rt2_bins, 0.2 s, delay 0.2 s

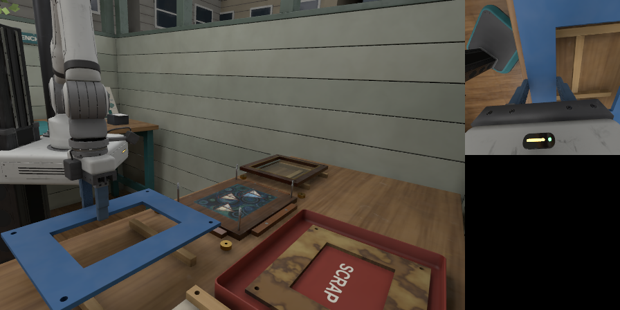R 243 -354 82, 0 -1 -100, 71 -70 0, 55. Base. Camera 466 -892 351, 11 96 -26, 99 -10 5

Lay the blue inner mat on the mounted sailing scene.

0 148 148 132 128 128 128 145 128 128 128
